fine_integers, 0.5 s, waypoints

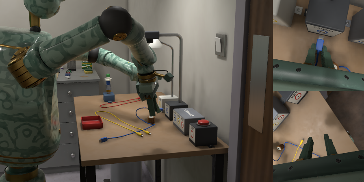R 503 -125 144, 19 10 -98, -42 -89 -17, 30. L 610 220 47, 47 1 -88, 0 -100 -1, 16. Base. Camera 191 -1355 503, 19 96 -22, 98 -20 -1
50297,-12497,14447,-29126,6768,-2470,2987,61015,22025,4678,-30384,-26,-7552,1586,0,0,0

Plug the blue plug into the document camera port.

50292,-12460,14471,-29125,6767,-2472,2919,62860,21914,4178,-30393,-28,-7561,0,13,-17,0
